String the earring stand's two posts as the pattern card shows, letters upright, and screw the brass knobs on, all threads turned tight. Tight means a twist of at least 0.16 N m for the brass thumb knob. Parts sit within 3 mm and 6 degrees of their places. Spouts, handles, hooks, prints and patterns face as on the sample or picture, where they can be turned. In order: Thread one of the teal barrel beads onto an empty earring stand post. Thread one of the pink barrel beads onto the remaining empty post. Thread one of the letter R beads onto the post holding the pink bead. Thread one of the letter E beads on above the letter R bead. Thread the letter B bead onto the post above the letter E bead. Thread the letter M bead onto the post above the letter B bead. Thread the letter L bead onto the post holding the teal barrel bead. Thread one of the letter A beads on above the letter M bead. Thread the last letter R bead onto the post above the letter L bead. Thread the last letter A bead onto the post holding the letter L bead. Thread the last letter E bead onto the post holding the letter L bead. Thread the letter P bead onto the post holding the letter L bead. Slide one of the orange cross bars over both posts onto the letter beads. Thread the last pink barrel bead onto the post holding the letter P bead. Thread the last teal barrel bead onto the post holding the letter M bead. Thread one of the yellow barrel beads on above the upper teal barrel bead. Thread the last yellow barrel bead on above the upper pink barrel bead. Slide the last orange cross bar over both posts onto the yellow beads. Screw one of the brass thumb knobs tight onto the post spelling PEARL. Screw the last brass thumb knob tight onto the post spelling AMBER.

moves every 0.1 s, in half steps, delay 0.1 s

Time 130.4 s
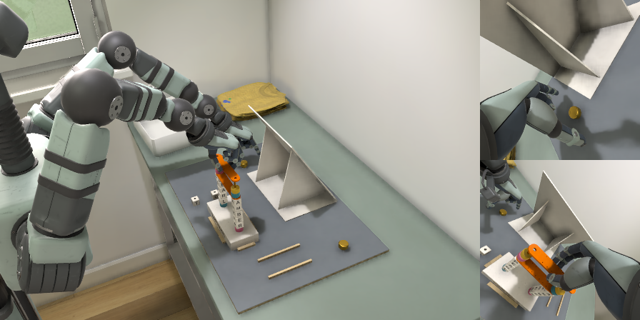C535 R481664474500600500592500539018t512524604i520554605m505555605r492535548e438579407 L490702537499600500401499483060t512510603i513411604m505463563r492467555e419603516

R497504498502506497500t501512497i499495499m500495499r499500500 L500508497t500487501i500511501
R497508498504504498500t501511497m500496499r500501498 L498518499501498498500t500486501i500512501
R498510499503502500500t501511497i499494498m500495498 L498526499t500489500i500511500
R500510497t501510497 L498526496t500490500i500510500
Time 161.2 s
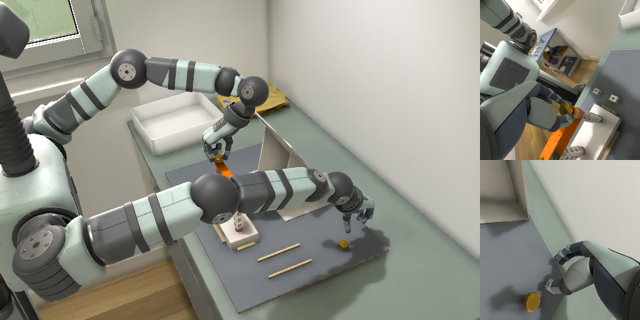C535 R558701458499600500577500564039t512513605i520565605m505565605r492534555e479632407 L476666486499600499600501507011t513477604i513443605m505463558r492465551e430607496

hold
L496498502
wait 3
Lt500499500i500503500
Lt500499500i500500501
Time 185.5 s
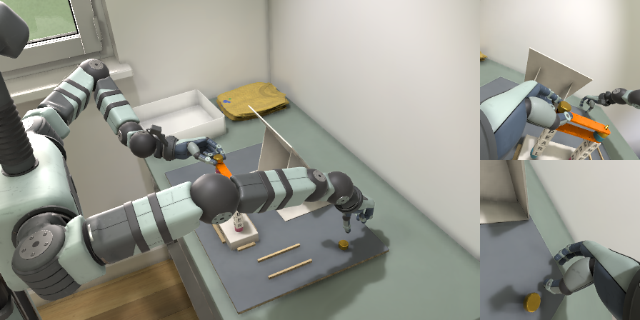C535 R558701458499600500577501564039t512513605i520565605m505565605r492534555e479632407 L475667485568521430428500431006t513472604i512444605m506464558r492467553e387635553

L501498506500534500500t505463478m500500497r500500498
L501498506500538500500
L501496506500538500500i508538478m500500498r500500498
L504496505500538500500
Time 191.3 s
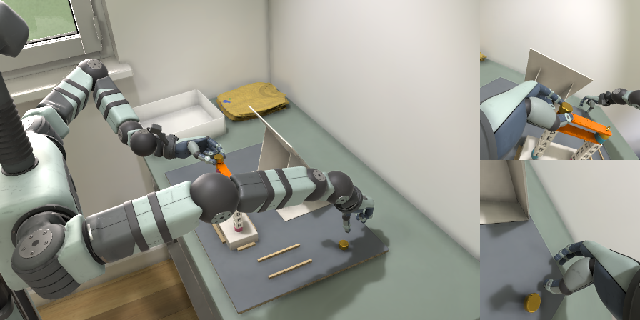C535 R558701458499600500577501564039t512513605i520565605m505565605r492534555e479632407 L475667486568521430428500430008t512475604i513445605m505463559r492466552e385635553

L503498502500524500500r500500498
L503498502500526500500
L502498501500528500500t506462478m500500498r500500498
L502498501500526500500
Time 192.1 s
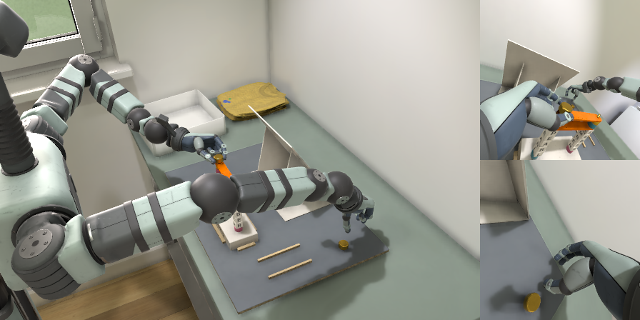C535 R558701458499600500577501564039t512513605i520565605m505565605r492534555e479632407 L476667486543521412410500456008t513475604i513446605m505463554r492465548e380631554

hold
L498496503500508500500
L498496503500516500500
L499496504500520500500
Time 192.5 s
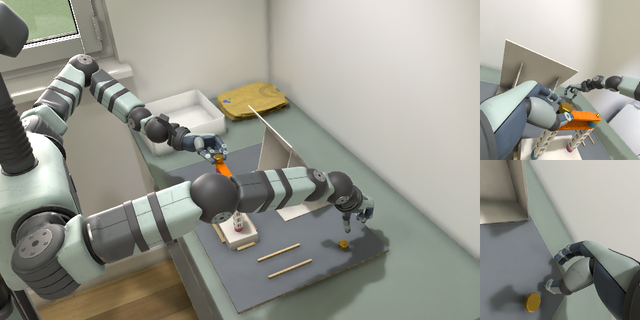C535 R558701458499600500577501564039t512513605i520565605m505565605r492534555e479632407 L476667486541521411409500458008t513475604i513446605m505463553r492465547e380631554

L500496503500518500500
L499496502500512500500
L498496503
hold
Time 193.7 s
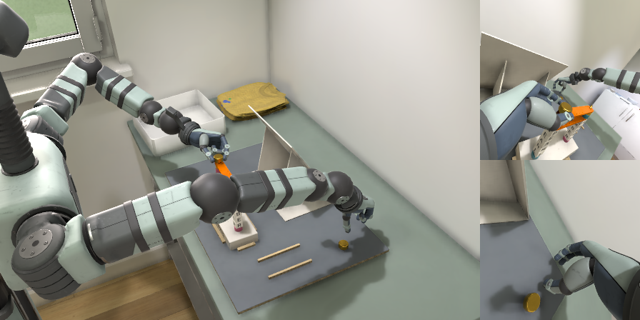C535 R558701458499600500577501564039t512513605i520565605m505565605r492534555e479632407 L476667487518521404402500481008t514475604i513445605m505463553r492465547e383630553

L498496503500502500500
hold
L499496502
hold
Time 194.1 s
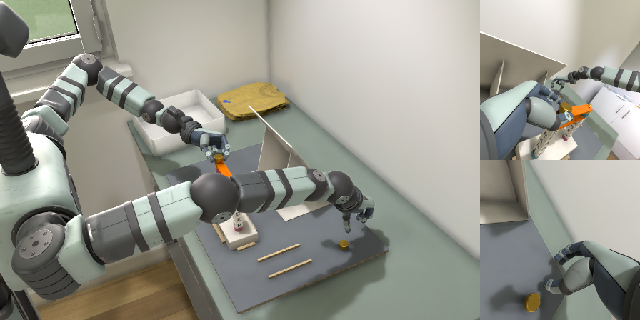C535 R558701458499600500577501564039t512513605i520565605m505565605r492534555e479632407 L476667487516521404401500483008t514475604i513445605m505463553r492465547e383631553

hold
L500496503500508497500
L502496504500516497500
L503496502500520500500
L503496502500520500500
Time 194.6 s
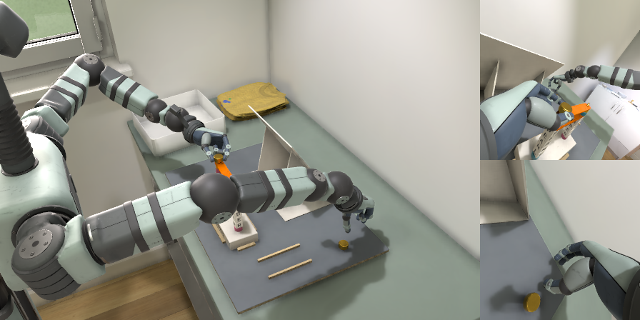C535 R558701458499600500577501564039t512513605i520565605m505565605r492534555e479632407 L476667487509521403400500491007t515475604i513446605m505463553r492465547e385631553

hold
Lt502463478m500499499r499499500
L499496502500502500500
hold
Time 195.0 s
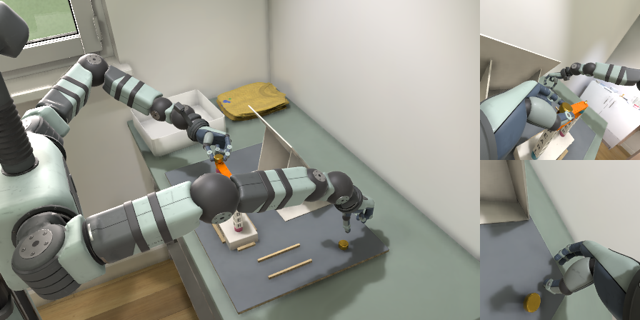C535 R558701458499600500577501564039t512513605i520565605m505565605r492534555e479632407 L476667487502521402400500498008t515475604i513445605m505463553r491464547e387631552

hold
L499496502500500497500
Lt500470486i506530485
Lt500489497i502511497
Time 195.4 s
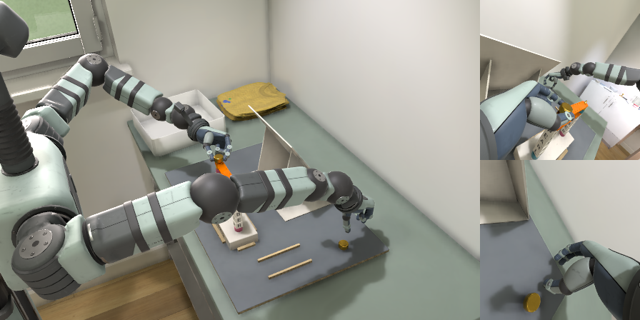C535 R558701458499600500577501564039t512513605i520565605m505565605r492534555e479632407 L476667487502521402400500498009t515475604i513446605m505462552r491464547e388631552

Lt501500500i500499500
Lt500500499
Lt500500499i500499500
hold
Lt500502500i500498500
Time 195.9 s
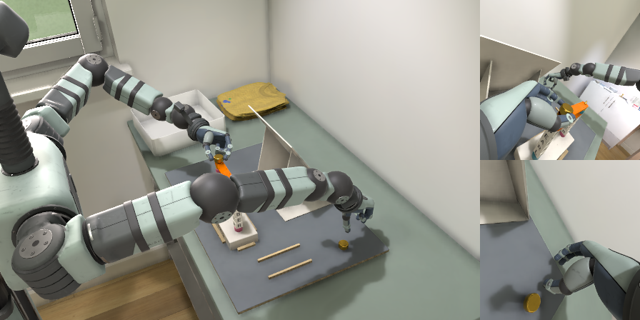C535 R558701458499600500577501564039t512513605i520565605m505565605r492534555e479632407 L476667487502521402400500498013t515478604i512443605m505462552r491464547e387631552

Lt499506500i500494500m500501503r500501502
Lt498506500m500501506r500501504
Lt498503500i500497500m500501507r500501504
Lt498500500i500501500m500500506r500501505
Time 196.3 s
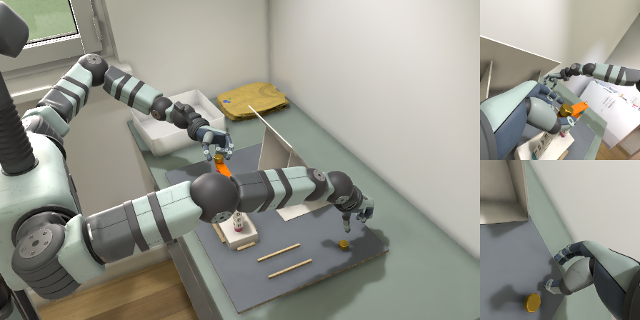C535 R558701458499600500577501564039t512513605i520565605m505565605r492534555e479632407 L476667487502521402400501498020t514483604i512438605m505463556r491465550e387631552

Lm500500504r501501504
Lr501501504
Lt500499500
Lm500500501r500500501
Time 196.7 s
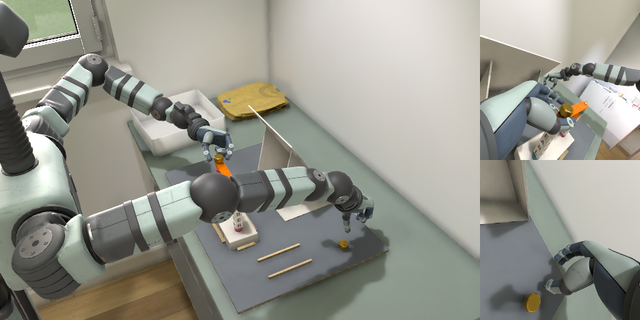C535 R558701458499600500577501564039t512513605i520565605m505565605r492534555e479632407 L476667487502521402400501498019t513483604i512439605m505464561r492466555e388631552

Lt500501500i500499500
L495500496500490500500
L494502495500480500500i500499500
L494500495500472500500
L492500497500466500500
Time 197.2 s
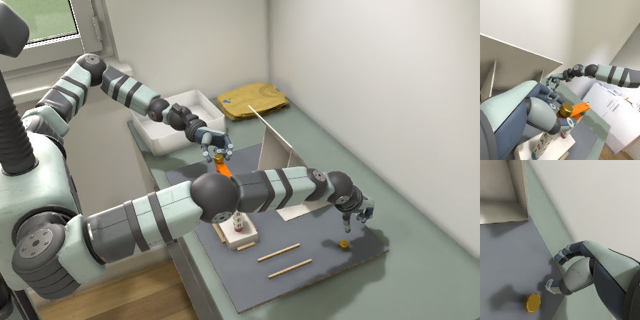C535 R558701458499600500577501564039t512513605i520565605m505565605r492534555e479632407 L476667487509521403400500491020t513483604i512438605m505464562r492466555e385631553

L492500497500462500500
L492498497500462500500
L494498495500462500500
L494500495500462500500
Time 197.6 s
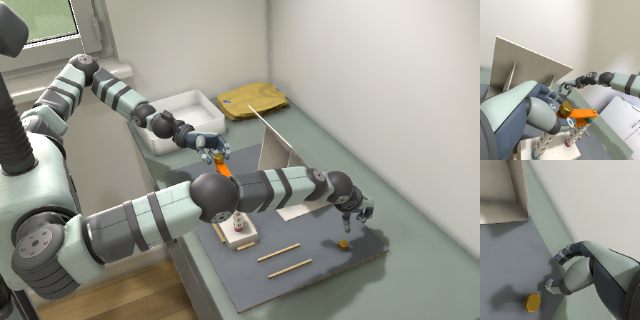C535 R558701458499600500577501564039t512513605i520565605m505565605r492534555e479632407 L476667487535521408406500465020t513484604i512438605m505464562r492466555e380631554

L494500495502462501500
L496498495500462500500
L496498495500468500500
L495500496500476500500
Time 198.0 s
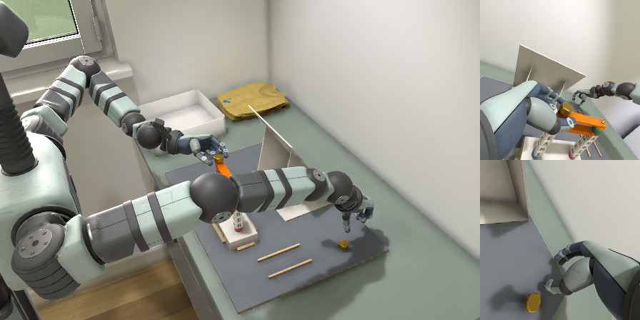C535 R557701458499600500577501564039t512513605i520565605m505565605r492534555e479632407 L475667486559521422420500440020t513484604i512438605m505464562r492466555e382633554

L497500498501486498500
hold
hold
L500498497500500500500
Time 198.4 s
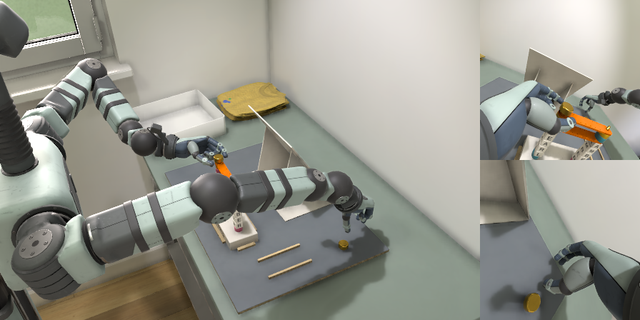C535 R558701458499600500577501564039t512513605i520565605m505565605r492534555e479632407 L475667487568521430428500431020t513484604i512438605m505464562r492466555e385635553

hold
hold
Lt500499500i500501500
Lt500495500i500505500
hold
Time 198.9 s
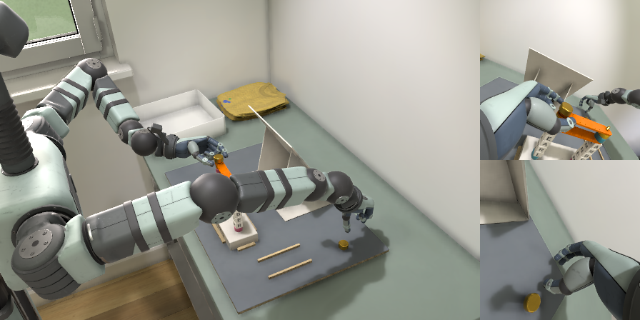C535 R558701458499600500577501564039t512513605i520565605m505565605r492534555e479632407 L476667486568521430428500431020t512484604i512438605m505464562r492466555e386634553

Lt500496500i500505500
Lt500497500i500505500
Lt500497500i500505500
Lt500497500i501500500
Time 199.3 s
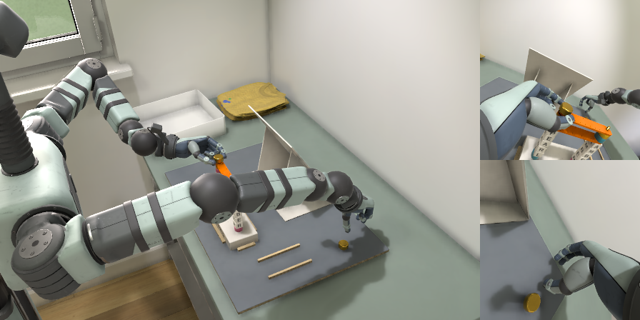C535 R558701458499600500577501564039t512513605i520565605m505565605r492534555e479632407 L476667486568521430428500431012t513478604i512444606m505464562r492466555e386634553

L497498498t500493499i501508498
Lt502478492i504524491m500500498r500500498
Lt505465483i507536481m500500497
Lt505463480i507538477r500500497
L498496499500506500500t505462479i507539476m500500497
L499496502500514500500r500500498
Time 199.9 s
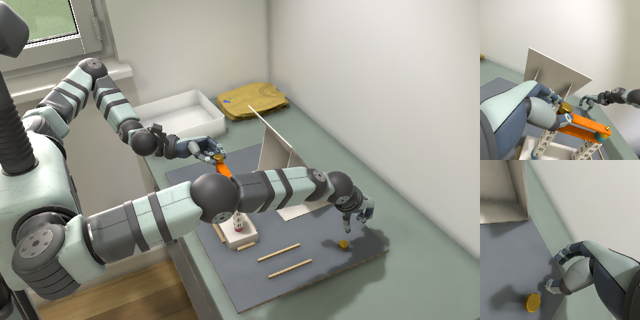C535 R558702458499600500577501564039t512513605i520565605m505565605r492534555e479632407 L476667486568521430428500431008t512475604i513445605m505464560r492466553e386634553

L500496503500520500500t506464480m500500497r500500498
L500496503500526500500r500500498
L500496503498528499500
L500496503498528499500t506463479m500500498r500500498
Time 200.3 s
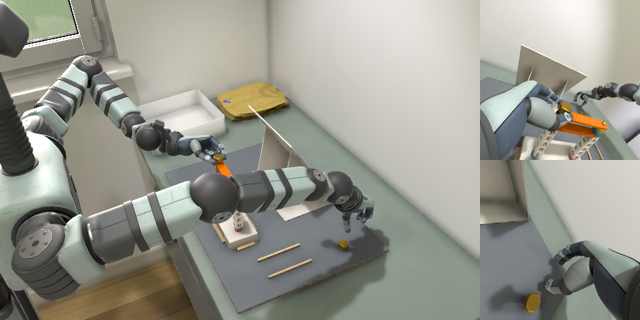C535 R558701458499600500577501564039t512513605i520565605m505565605r492534555e479632407 L476667486557522421419500442008t513475604i513446605m506463556r492466551e382632554

L500496503501524498500
L499496502501518498500
L497494500500510500500t504462478i508537477m500499498r500499498
hold
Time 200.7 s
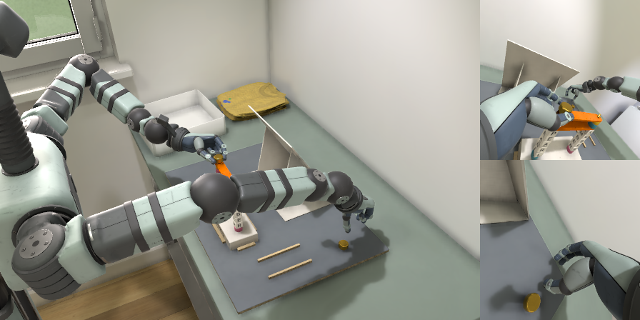C535 R558701458499600500577501564039t512513605i520565605m505565605r492534555e479632407 L476667486543521412410500456008t514475604i513446605m506463555r492466549e380631554

hold
L498494503498512499500e500506500
L498494506498520499500r500499500
L499494504501522498500
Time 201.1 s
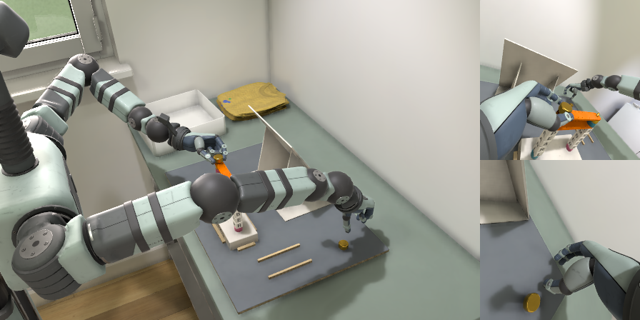C535 R558701458499600500577501564039t512513605i520565605m505565605r492534555e479632407 L476667486539521410408500460008t513475604i513446605m506462553r492465547e380631554

L499494502501522498500
L499494502
L498494503498506499500
L496494502
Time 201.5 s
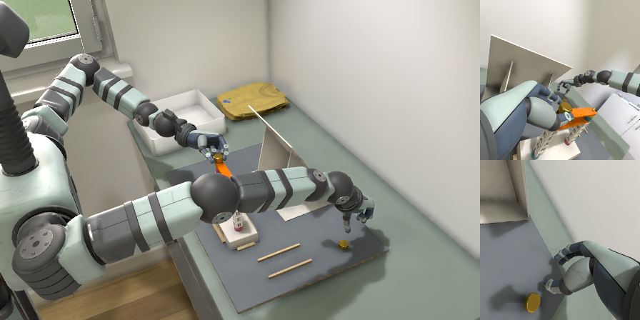C535 R558702458499600500577501564039t512513605i520565605m505565605r492534555e479632407 L476667486528521406404500472008t514476604i513446605m506462553r492464547e381631554

hold
hold
Lt503470487i506530486
Lt501489497i502511497
Lt500500499i500499500
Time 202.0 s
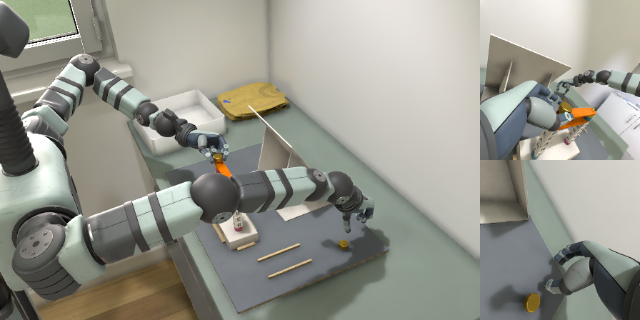C535 R558701458499600500577501564039t512513605i520565605m505565605r492534555e479632407 L476667487527521406404500472009t514476604i513446605m506462553r492464547e381631554

Lt500500499
L497496500
Lt500501500i500501500
Lt500502500i500499500
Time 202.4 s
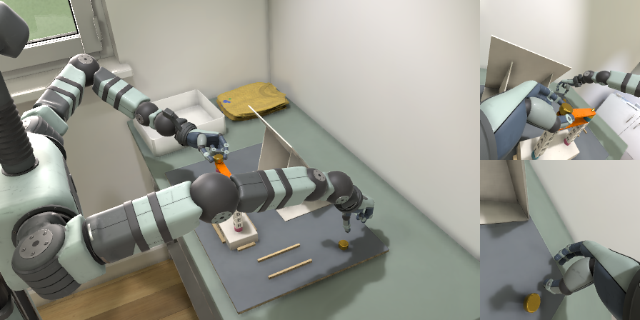C535 R558701458499600500577501564039t512513605i520565605m505565605r492534555e479632407 L476667487527521406404500473012t513478604i512443605m506462553r492464547e381631554

Lt500507500i500495500m500501503r500501502
Lt500505500i501494500m500501506r500501504
Lt500502500m500501506r500502505
Li500499500m500500505r500501505
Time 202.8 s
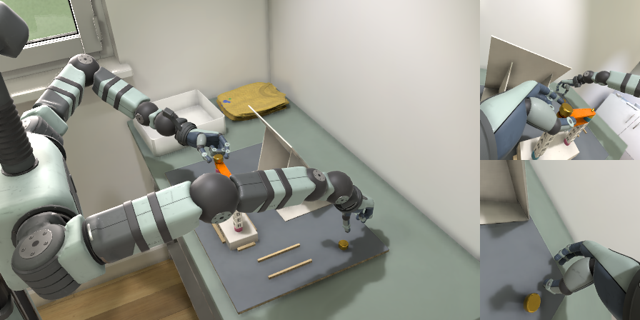C535 R557701458499600500577501564039t512513605i520565605m505565605r492534555e479632407 L476667487526520406404500473020t513483604i513438605m506464557r492465550e381631554

Li500502500m500500504r500501504
Lr500500503
hold
hold
R493496492 L497498500504500501500t500504500i500495500
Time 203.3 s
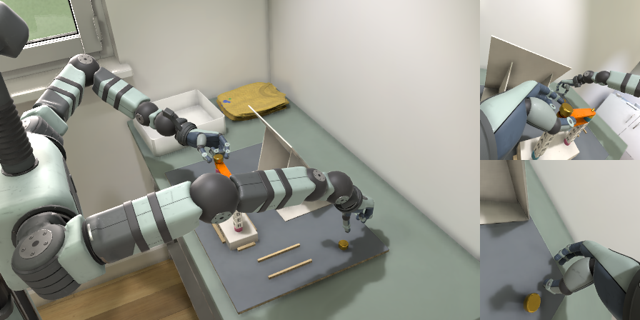C535 R558701458499600500577501564039t512513605i520565605m505565605r492534555e479632407 L476667487526521406404500473018t513483604i513439605m506464562r492466555e381631554

R487496488 L495498504509500502500t500508500i500492500
R480494477 L494498508516500505500i500492500
R471492468 L492500511525500506500
R468494463 L492500514530500507500
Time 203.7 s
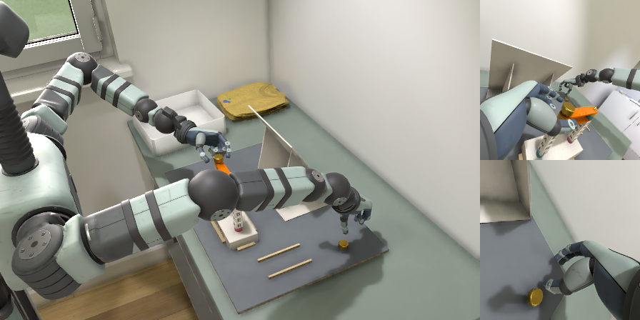C535 R555701456499600500577501564039t512513605i520565605m505565605r492534555e479628404 L475667488526527407404500473028t513489604i513432605m506464562r492466555e379629554

R469498464 L491502516533500510500
R478502476 L491506516534500511500
R486506485 L492508517536500509500
L492510517536500509500
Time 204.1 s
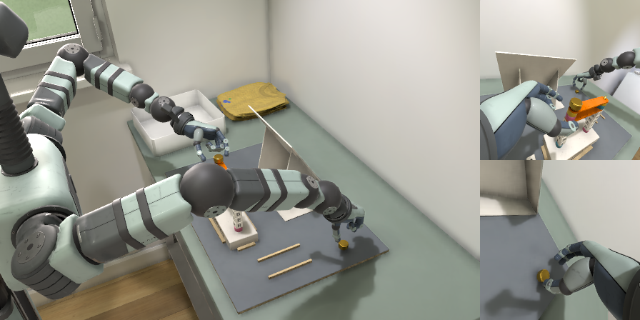C535 R550701449500600500577500564039t512513605i520565605m505565605r492534555e478619397 L473669492523550417404500473030t513490604i513431605m506464562r492466555e376621552

L494512515536500509500
L493512512536500509500
L493514512536500509500
L493518512536500509500e522470481
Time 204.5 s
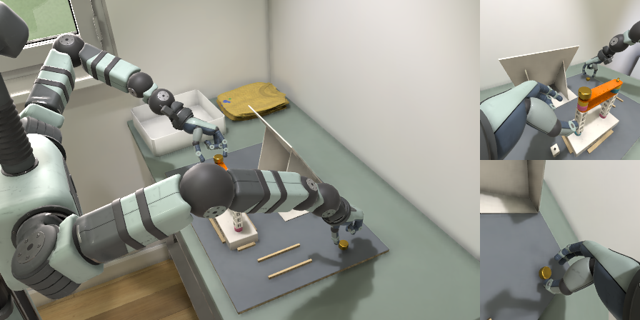C535 R549701448499600500577500564039t512513605i520565605m505565605r492534555e478619396 L472672496519572433404500473030t513490604i513431605m506464562r492466555e377613549

L493520512533500510500e526470479
L493522512533500510500e530466473
L494522511536500509500e534464468
L496524509536500509500
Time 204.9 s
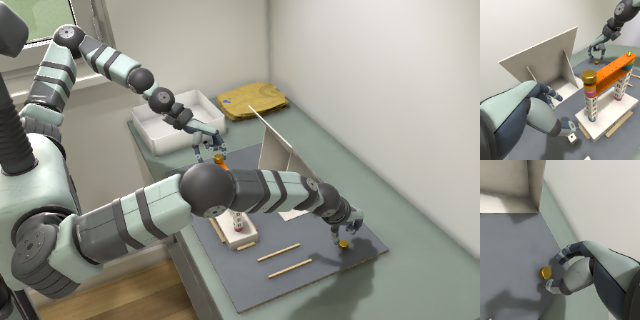C535 R549701448499600500577501564039t512513605i520565605m505565605r492534555e478619396 L470677500513588453404500473030t513490604i513431605m506464562r492466555e382606544

L497524508536500509500
L496526509536500509500
L496528509534500508500
L497528508531500508500
